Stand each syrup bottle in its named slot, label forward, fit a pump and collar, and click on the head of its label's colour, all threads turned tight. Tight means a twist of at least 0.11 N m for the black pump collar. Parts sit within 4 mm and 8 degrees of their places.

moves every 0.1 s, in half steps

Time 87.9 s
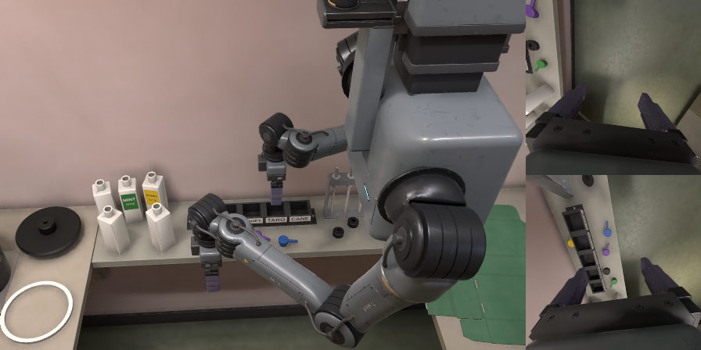C545 R509769506500600500507500400094e590720519 L471774440500600500507500400094e541729383

hold
R515522502 L507496483
R537554503 L516488455
R524548484 L526492427
R477512459 L532500413
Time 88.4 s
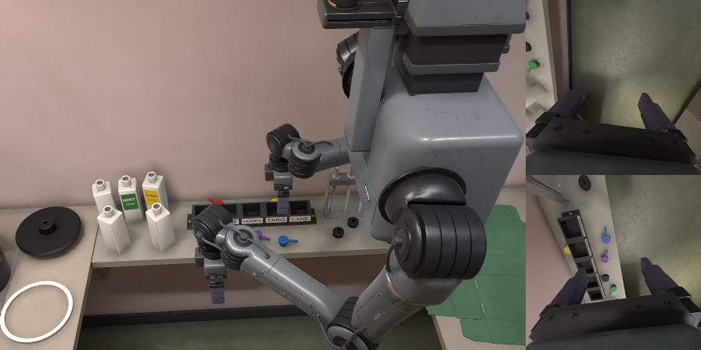C545 R513777503500600499507499400094e594721509 L475772428500600500507500400094e546732379

R440496449 L531508409
R434508443 L532512406
R435526438 L535516403
R436536440 L536518405
R447540451 L536518407
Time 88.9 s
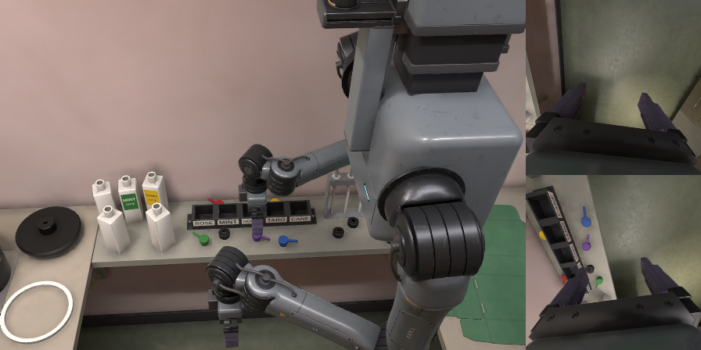C545 R495783488500600500507500400094e576727512 L484776402500600500507500400094e565734367

R464540465 L536520407
R481530481 L536524407
L536526407
R500502500 L537528411
R501500502 L539532415
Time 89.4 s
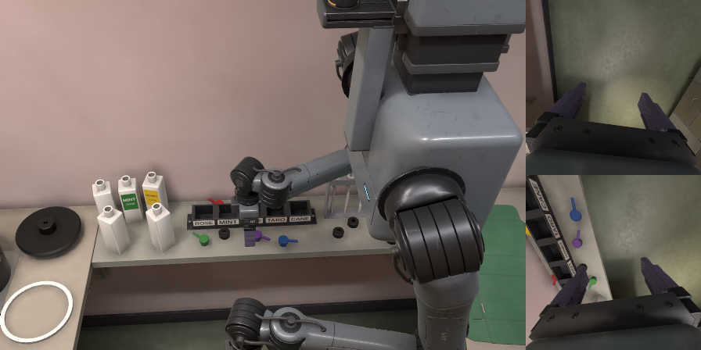C545 R492788484500600500507500400094e572730505 L495783377500600501507501400094e583732364

L534538433
L524540463
L515530487
hold
hold
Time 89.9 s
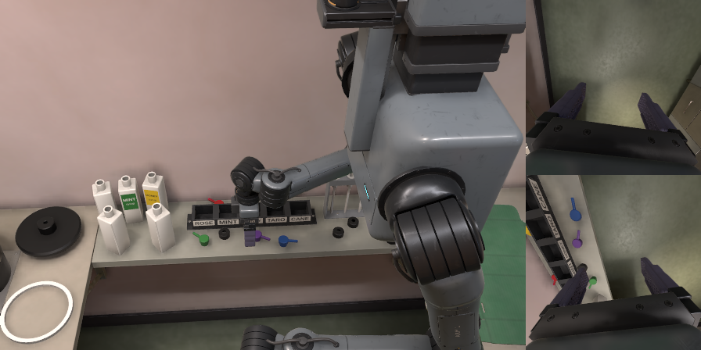C545 R491788485500600500507500400094e572730505 L499790370500600500507500400094e590729365

hold
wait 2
R500498500
R500490500e495490504 L500490500e499490503
R500474500e496474501 L500474500e499474503
R500460500e499460503 L498460501e501462502
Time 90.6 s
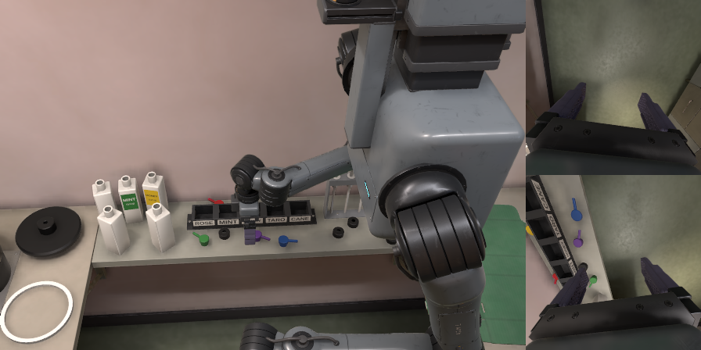C545 R491785485500600500507500400094e572728506 L499787370500600500507500400094e590727365

R500450500e497456511 L500450500e501458502
R500450500e497456511 L500450500e501458502
R500454500e499458504 L500456500e500458500
R501460497e499460498 L500460500e499458498
R500464500e501460496 L500462500e499458498
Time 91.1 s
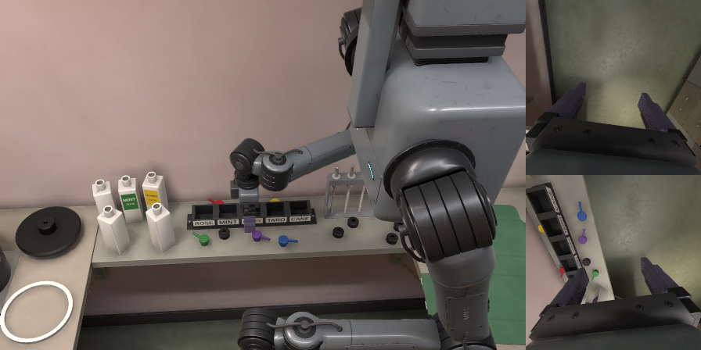C545 R492772484500600500507500400094e571716507 L499774370500600500507500400094e590715366

R500472500e505462484 L500472500e499460498
R500486500e505476484 L500486500e499474498
Re502494493
hold
hold
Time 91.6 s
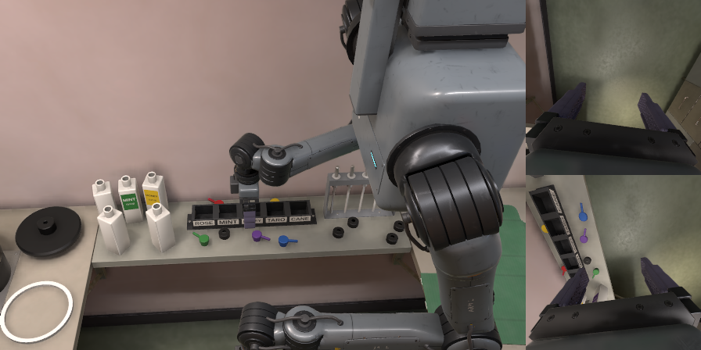C545 R492768484500600500507500400094e572711505 L499771370500600500507500400094e589710365

hold
hold
B501500497
B502500491
B503500484
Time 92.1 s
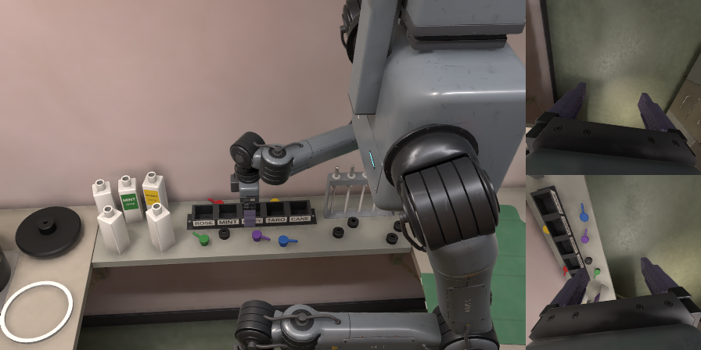C545 R492768486500600500505500400094e572711505 L498771371500600500505500400094e588710365

L500500500 B504500477
B506500471
B507500465
B508499458
B510499452
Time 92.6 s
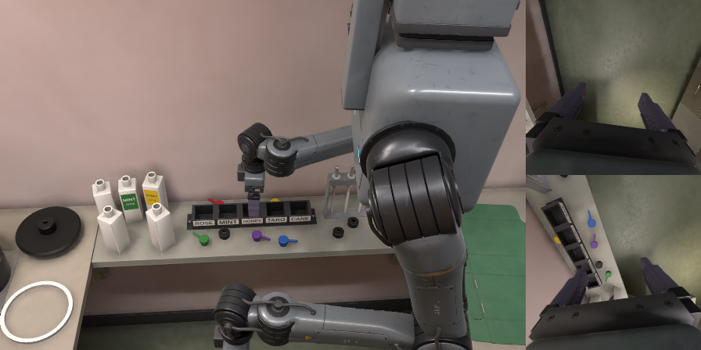C545 R497768495500600500492500400094e578711504 L487771381500600500492500400094e577710363

B511500447
B512500442
B512499437
B513499432
B514499429
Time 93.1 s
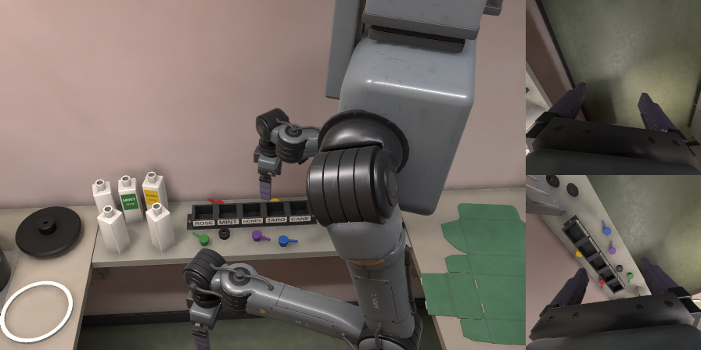C545 R508768511500600500468500405094e589711500 L471771402500600500468500405094e556710363

B515499426
B516499423
B516499420
B516498418
B516498418
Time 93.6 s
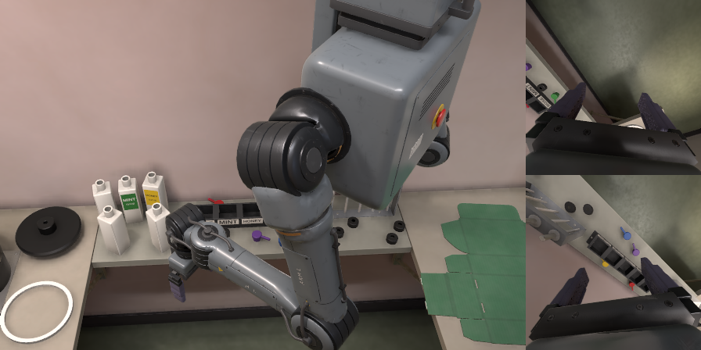C545 R527768526500600500441500419094e601711491 L459771433500600500441500419094e528710370

B516499417
B517499417
B517499417
B516499418
B516499420
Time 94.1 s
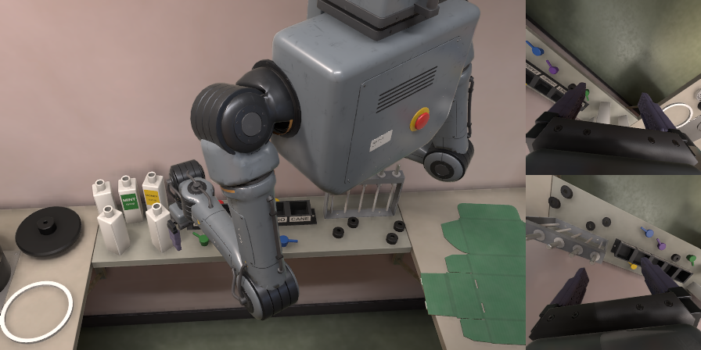C545 R551768534500600500419500442094e610711478 L457771467500600500419500441094e503710386

B515498423
B515498425
B514499428
B514500432
B513500437
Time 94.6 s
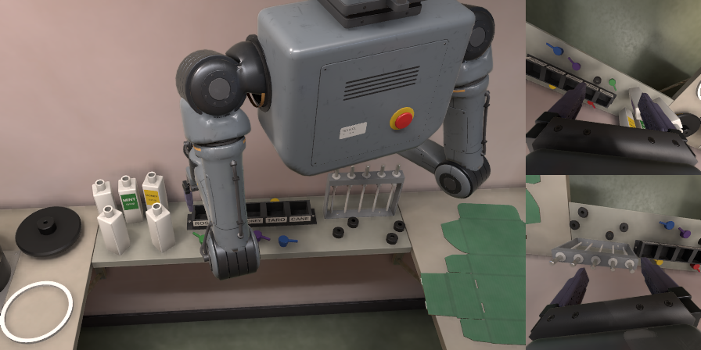C545 R573768536500600500406500466094e614711465 L464771497500600500406500466094e486710407

B512499441
B510499446
B509499452
B509500457
B508500463
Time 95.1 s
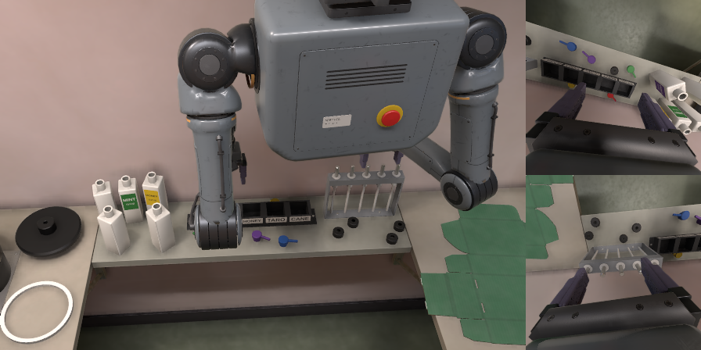C545 R588768533500600500401500485094e615711455 L474771515500600500401500484094e478710424

B506500470
B504500477
B503500483
B502500490
hold
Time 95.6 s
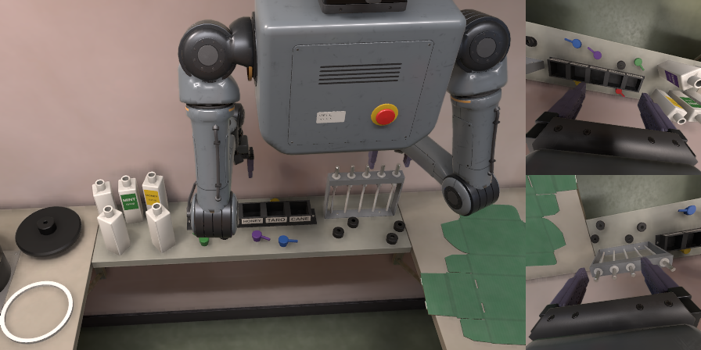C545 R593768531500600500400500492094e615711451 L478771522500600500400500491094e476710431

hold
hold
hold
R501500502
R499498504e492500494
R498498507e484500488
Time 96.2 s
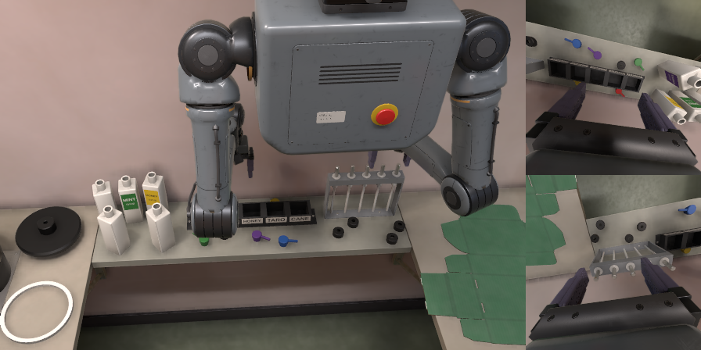C545 R593768532500600500400500491094e614711451 L478771521500600500400500491094e476710431

R498498507e481500485
R499498509e476500484
R500498506e474500483
R499500503e473500479
Re471498480
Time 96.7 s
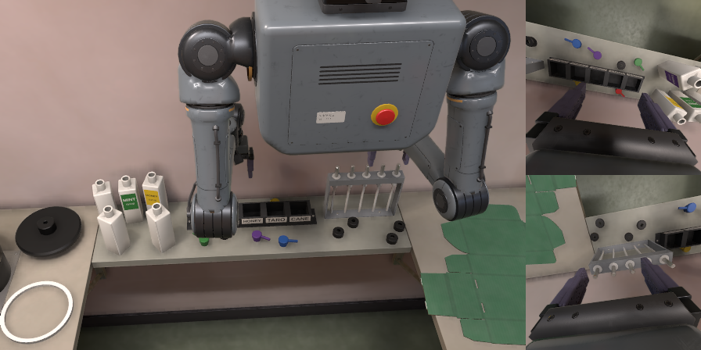C545 R592768534500600500400500491094e608711447 L478771521500600500400500491094e476710431

R499500498e471496482
R501500496e473496481
R502502493e476498482
R501502491e479498486
R501502491e484496490
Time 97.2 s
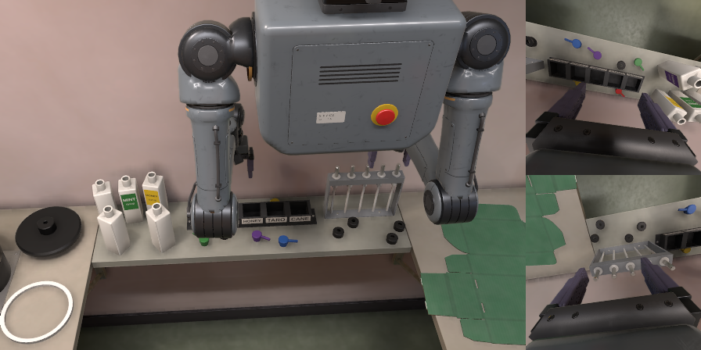C545 R593768532500600500400500491094e601710442 L478771521500600500400500491094e476710431

Re490498495
hold
R500500500
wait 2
L488512523503500501476
L474530546504500501500
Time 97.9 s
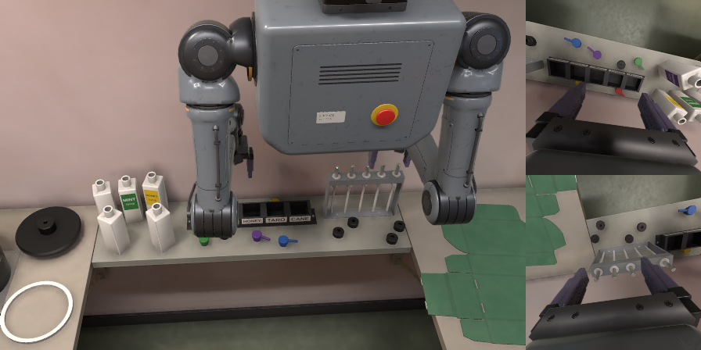C545 R593768531500600500400500491094e600710441 L477772523500600501400500491094e475710433

L468554558506500500500
L470574559508500500500
L469586556511502501500
L470592551511502501500
L474596544509500501500
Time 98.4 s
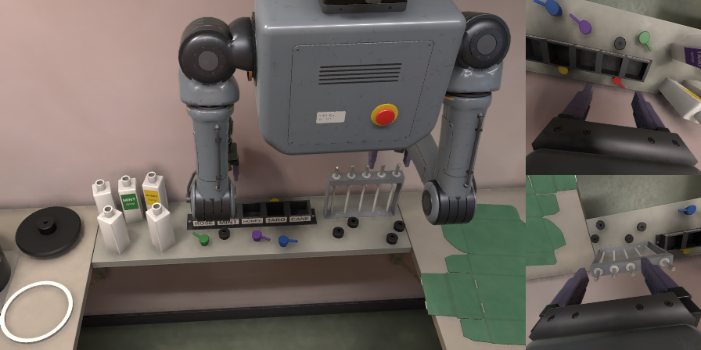C545 R593768532500600500400500491094e600710441 L469792539500600508400500492070e473714447

L479598540509500501500
L481600535509500501500
L484598528509500501500
L491586518509500501500
L496570508508500500500
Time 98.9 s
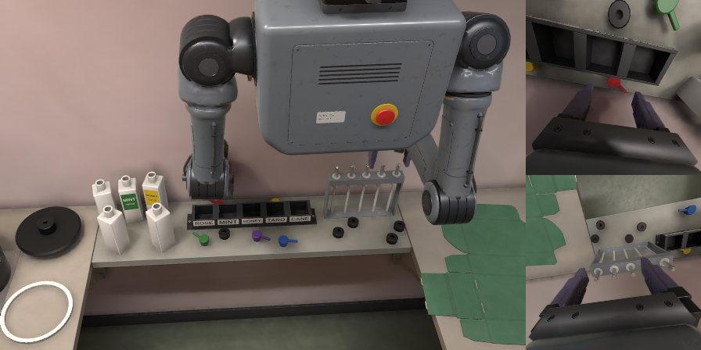C545 R593768532500600500400500491094e600710441 L465818547499599515400500492070e469714463

L498540501504500501500
hold
hold
hold
L499530504
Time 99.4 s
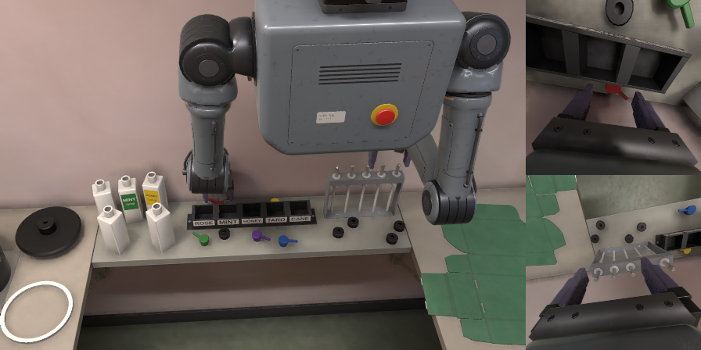C545 R593768531500600500400500491094e600710441 L464823547498598517400500492070e469714466

L501554510500502500500
L502546512
L500530506
L500516500
hold
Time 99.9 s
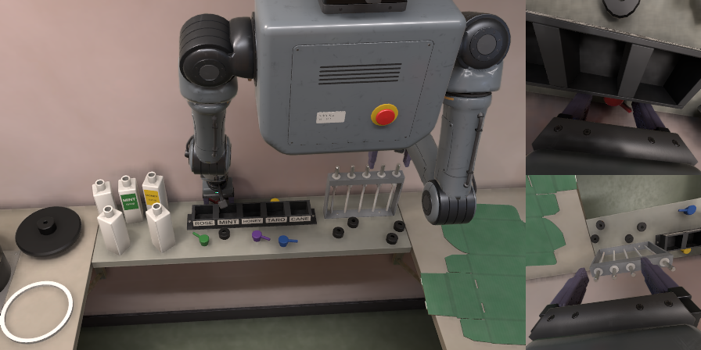C545 R593768532500600500400500491094e600710441 L464833549499598517400500493070e469712480

hold
L498500501500500500460
L498500501500500500460
L500500500500500500460
hold
